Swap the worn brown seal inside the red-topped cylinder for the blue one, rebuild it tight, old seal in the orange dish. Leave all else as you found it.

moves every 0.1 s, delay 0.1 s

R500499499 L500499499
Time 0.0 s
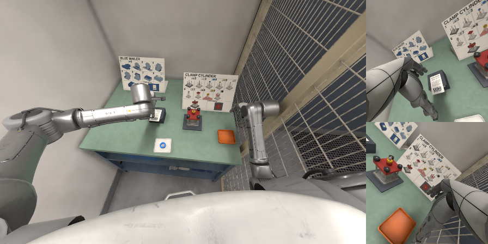C555 R585649369500600500482500598104t509490633i525612635m507613635r489613631e587637267 L459634374500600500518500402104t509510633i525388635m506387635r489387631e387578300

B500504500
B500515500
B500530500
B501543500
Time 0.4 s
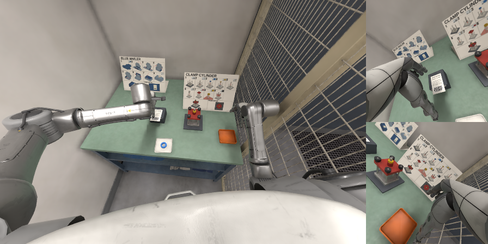C555 R584650369499600499482500598104t509490633i525612635m507613635r489613631e586637267 L458633374499600500518500402104t509510633i525388635m506387635r489387631e386578300

B501553500
B501559500
B500561500
B500557500
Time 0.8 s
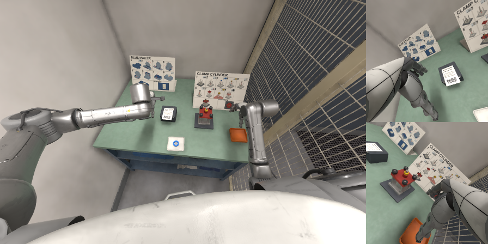C555 R585648369500600500482500598104t509490633i525612635m507613635r489613631e591637268 L458634374500600500518500402104t509510633i525388635m506387635r489387631e391578300

B500551500
B501539500
B500526500
B500512500
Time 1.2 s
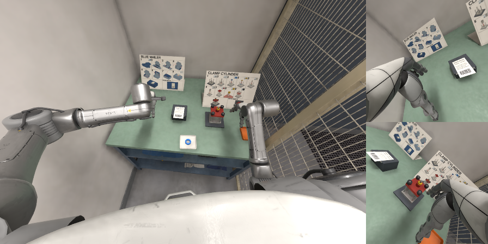C555 R586648369500600500482500598104t509490633i525612635m507613635r489613631e591637268 L459633374500600500518500402104t509510633i525388635m506387635r489387631e391578301

hold
hold
hold
hold
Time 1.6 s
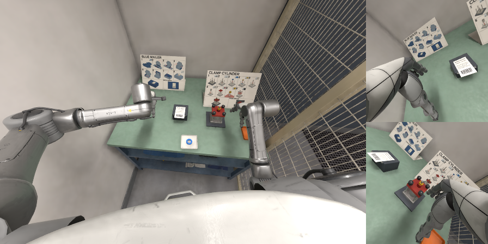C555 R585649369500600500482500598104t509490633i525612635m507613635r489613631e586637267 L459633374500600500517500402104t509510633i525388635m506387635r489387631e387578300

hold
hold
hold
hold
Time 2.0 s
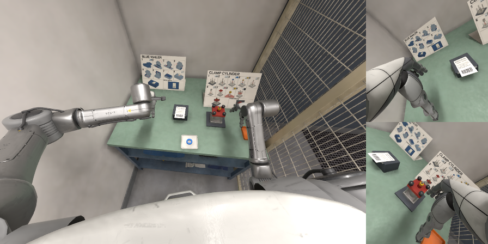C555 R585649369500600500482500598104t509490633i525612635m507613635r489613631e588637267 L459634374500600500518500402104t509510633i525388635m506387635r489387631e388578300

R501500499
R500504499e500505502 L500504499e501505501
R499512499e500513502 L499512499e501513501
R499519499e499520502 L499520499e501521500
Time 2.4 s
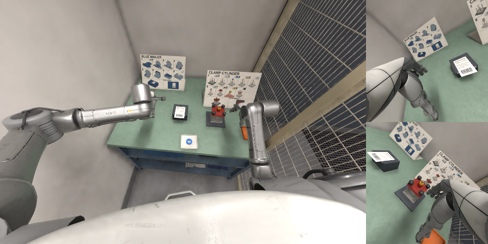C555 R585649369500600500482500598104t509490633i525612635m507613635r489613631e587637267 L459634374500600500518500402104t509510633i525388635m506387635r489387631e387577300

R499524499e499522501 L499524499e501524500
R500525499e499522500 L500525499e501525500
R500523499e500521501 L500523498e501523500
R500517498e500520503 L500517498e500520501
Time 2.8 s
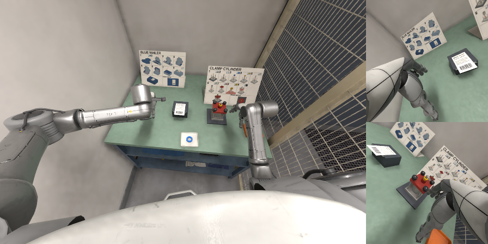C555 R585650369500600500482500598104t509490633i525612635m507613635r489613631e587636267 L459635374500600500517500402104t509510633i525388635m506387635r489387631e388577300

R500508498e501515505 L499509499e500512502
L499502499
hold
hold
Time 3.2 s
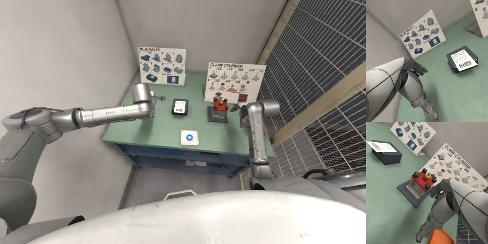C555 R585648369500600500482500598104t509490633i525612635m507613635r489613631e587637267 L458633374500600500518500402104t509510633i525388635m506387635r489387631e387577300

hold
L500499499
Ri499500500m500497500
Ri497500500m499479497r499486501
Ri494500500m499449481r499458493
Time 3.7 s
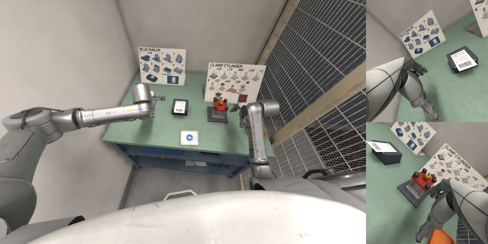C555 R585649369500600500482500598104t509490633i524612635m506610635r489612631e587637267 L459633374500600500518500402104t509510633i525388635m506387635r489387631e387578300

R499499499i493500499m500443455r500436464
Rm501463453r501452446
Rm501488469r502478456
Rm501499490
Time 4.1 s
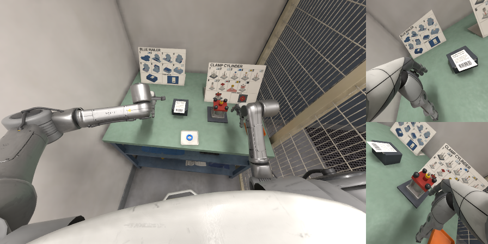C555 R585649369500600500482500598074t509490633i517612634m506548587r488544586e587637267 L459633374500600500518500402104t509510633i525388635m506387635r489387631e387578300

Rm500500496r501499493
R500499499r500501495
hold
hold
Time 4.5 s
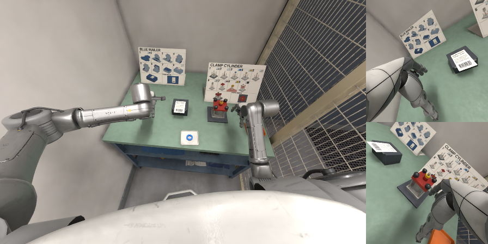C555 R585649369500600500482500598074t509490633i517612634m506547580r489543572e587637267 L459633374500600500518500402104t509510633i525388635m506387635r489387631e387578300

R499491499500503500500t501505501i500492502
R498483500500506500500t501508501i499488502
R495477503500511500500t502510500i500487501
R493476506500515500500t502510500i500489500
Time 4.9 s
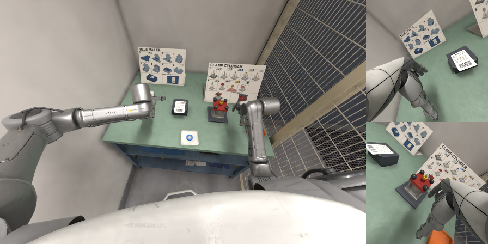C555 R584644369500600500488500599062t510497634i516602636m506547580r489544571e586637269 L459633374500600500518500402104t509510633i525388635m506387635r489387631e387578300

R490478509500517500500t502510500i500490500
R488482511500519499500t502510500i500490500
R486487513500520499500t502510500i500490500e487495522
R485491513500520499500t502510500i500490500e494494520
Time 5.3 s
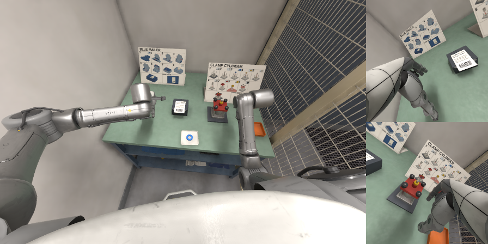C555 R579636374500600500518500598039t512511634i516586636m506547580r489544571e577636279 L459633374500600500518500402104t509510633i525388635m506387635r489387631e388578300

R486493513500520500500t502510500i500490500e498493520
R486496513500520500500t501509500i500494500e493493520
R486497513500519500500t501508500i500494499e490493520
R486498514500519500500t499497500i500497499e492492521
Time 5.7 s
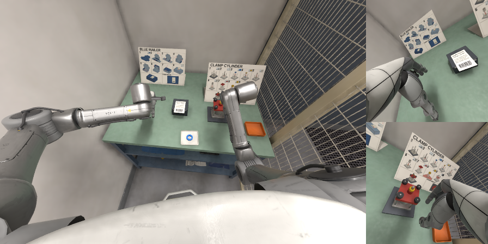C555 R574634379500600500543501590024t514522634i516578636m506547580r489544571e576634285 L459633374500600500518500402104t509510633i525388635m506387635r489387631e387578300

R485500514500519499500t500511498i501483496m500500499r500500498e488492522
R485501514500520499500t500501500i499500500m500500501r500499500e480492521
R484502515500520500500t500503500i499503501m500500501r500500501
R483503516501519500500t500511498i501492499m500500499r500501500
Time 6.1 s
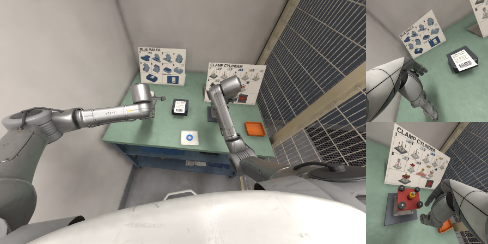C555 R568634386500600500567500574016t515527634i516571634m507547580r489543571e570631293 L459633374500600500518500402104t509510633i525388635m506387635r489387631e387578300

R483504516501518499500t503530490i505471489m500500496r500500497
R483505516500516499500t500499501i500502501m500500501r500499500
R485505515500512500500t498487503i498517504m500500502r500500501
R488504512500507500500
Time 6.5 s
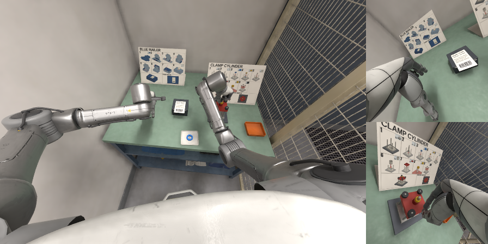C555 R561637393500600499584500555001t517537632i518563633m507547580r489543570e559627301 L459633374500600500518500402104t509510633i525388635m506387635r489387631e388578300

R494502506500503500500t499494501i499506501
hold
R500499498
R500499498501500500500
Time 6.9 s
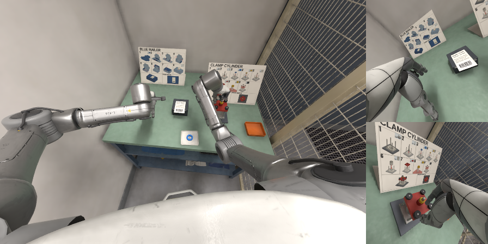C555 R558638395500600499586500551017t515527634i517574636m507547580r489544571e555624304 L459633374500600500518500402104t509510633i525388635m506387635r489387631e388578300

R500499499
hold
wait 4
R501498498
hold
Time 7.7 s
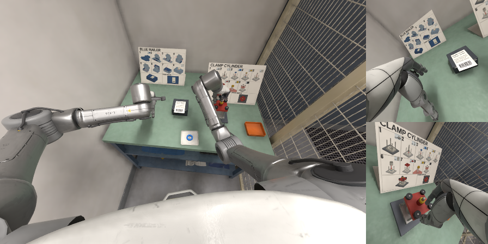C555 R558638395500600500586500551017t515527634i517574636m507547580r489544571e555624304 L459633374500600500518500402104t509510633i525388635m506387635r489387631e388578300

R500499498
hold
hold
R501507499
R501515498
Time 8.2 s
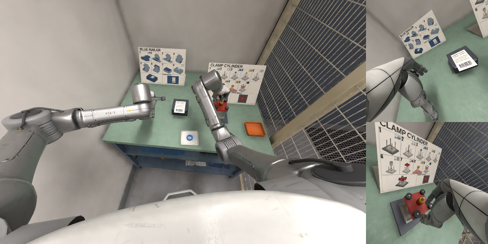C555 R558638395500600500586500551017t515527634i517574636m507547580r489544571e555625304 L459633374500600500518500402104t509510633i525388635m506387635r489387631e388578300

R501522498
R501525498t500502500i499498500
R501522499t501505500i500495500
R501517499t501505500i500494500
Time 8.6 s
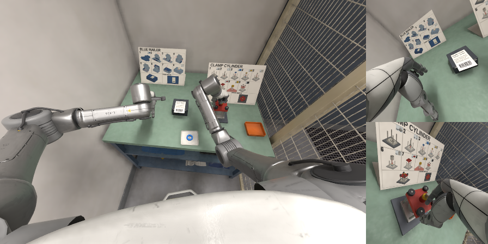C555 R558646395500600500586500551017t515527634i516574636m507547580r489544571e555627301 L459633374500600500518500402104t509510633i525388635m506387635r489387631e388578300

R500509499t501504500i501495500
R500502499500498500500t500499500i500498499
R500500498500488500500t500507498i501490497m500500499r500500499e512503496
R500499499500476500500t501515495i502482494m500500496r500500497e527507490
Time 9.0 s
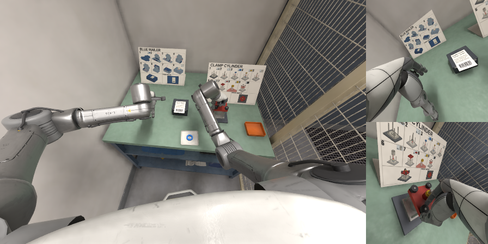C555 R558651395500600500586500551012t515531634i517570636m507547580r489544571e555628299 L459633374500600500518500402104t509510633i525388635m506387635r489387631e388578300

R500499499500461501500t502520493i504478492r500500497e549507486
R500499498500449501500t502519494m500500497r500500497
R500499498500444501500t501519494m500500497r500500497e560498485
R499499498500443501500t501518494m500500497r500500497
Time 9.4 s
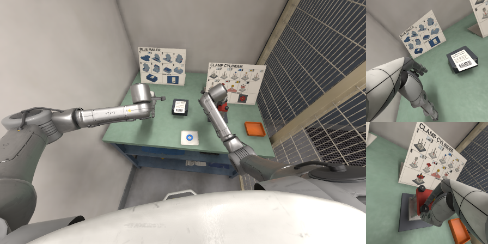C555 R558651395501600499548500588008t516533633i517569635m507547576r489544568e573631294 L459633374500600500518500402104t509510633i525388635m506387635r489387631e387578300

R499499498500443502500t501518494m500500497r500500497
R499499498500443502500t501518495m500500497r500501497
R499499498499443502500t501518495m500500497r500501497
R499499498499445502500t501514496i502484495
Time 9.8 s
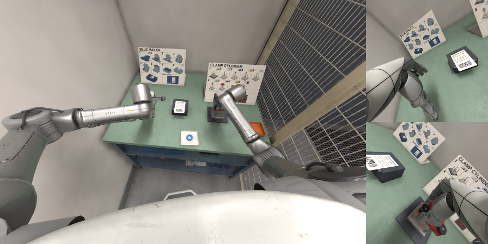C555 R558652395502600500468501595009t516533633i517569635m507547572r489544564e598624293 L459634374500600500517500402104t509510633i525388635m506387635r489387631e387578300

R499499498499455502500t500505499i500495499m500500501r500499501
R499498498500469502500t500500499i500501500m500500502r500499502
R499498498500493502500
R499499498500518501500t500500499i501501500
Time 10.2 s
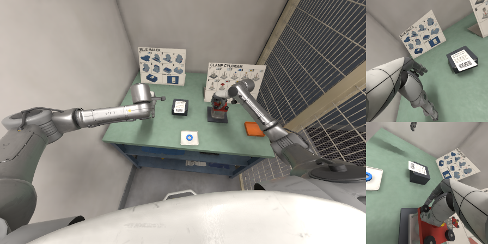C555 R558651395501600500417501555010t516532634i517570635m507547572r489544563e610611301 L458634374500600500518500402104t509510633i525388635m506387635r489387631e387578300

R499499499499538500500t500499500e480527482
R499498499500551500500i500502500
R499498499501556500500t500498501
R499498500501557499500t500499500
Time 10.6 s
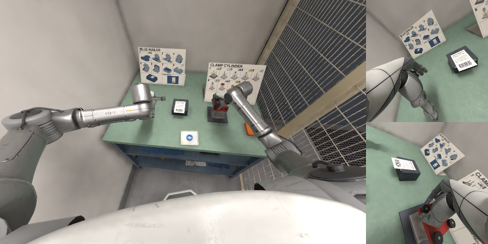C555 R558651395500600499450501587013t515531633i518572636m507547573r489544564e604620294 L458633374500600500518500402104t509510633i525388635m506387635r489387631e387578300

R499499500501558499500
R499499500501558498500t500500501i499499500m500500508r500500508
R499498499500558498500t500502501i499496500
R498498499500556498500t500503501i499495500r500500505e453494526
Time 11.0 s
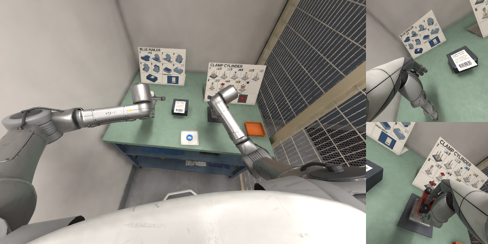C555 R559652395498600499531501595014t515530634i517573635m507547575r489543566e581630292 L459633374500600500518500402104t509510633i525388635m506387635r489387631e387578300

R498498499500546498500t501505500i500495500
R500498500500532497500t500504499i500494499m500500499
R500498499500507498500t501511496i502487496m500500497r500500497e495495508
R500498499500483499500t501519494i503480493m500500496
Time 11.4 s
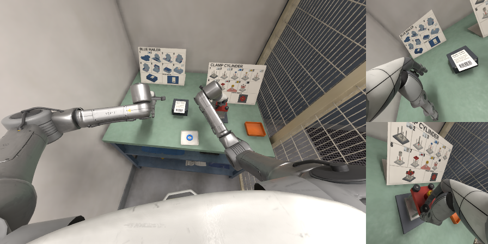C555 R558651394499600500582501557011t515532635i516571636m507547580r489544571e565628300 L459633374500600500518500402104t509510633i525388635m506387635r489387631e388577300

R501498498500462500500t502519493i504479492r500500497
R501498498500450500500t502520493i504478492m500500497r500500497e549502482
R500498498501444500500t501520494m500500497r500500497
R500497499500443501500t502519494m500500497r500500497
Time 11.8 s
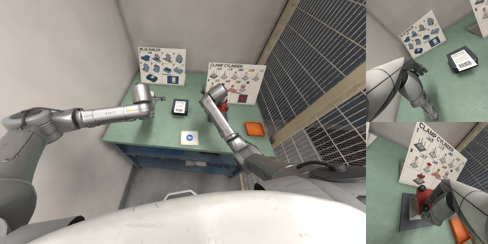C555 R558652395501600499549501587008t516534633i517570635m507548576r489544567e578629295 L459633373500600500518500402104t509510633i525388635m506387635r489387631e387578300

R499497499500442501500t501519494m500500497r500501497
R499498499500442502500t502519494m500500497r500501497
R499498498500443502500t502520494m500500497r500501497
R499498498500445502500t501515495i502484495
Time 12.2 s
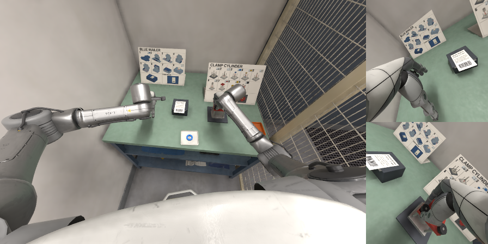C555 R558652395502600499468501595008t516534634i517570635m507548572r489544563e602621294 L459633374500600500517500402104t509510633i525388635m506387635r489387631e387578300

R499498498500455502500t500505499i500494499m500500501r500500501
R499497499500469502500t500499500i500501500m500500502
R499497499500493502500
R499498499500517501500
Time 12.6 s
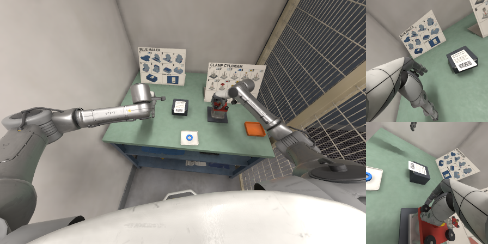C555 R558651395501600500416501554011t515532634i517571636m507548572r489545563e614607301 L458634374500600500518500402104t509510633i525388635m506387635r489387631e387578300

R499499498500538500500t500500499i500501500
R499499498500551500500t500498500i501503500e470536480
R499498499501556500500t500497500
R499498500501558500500i500502500
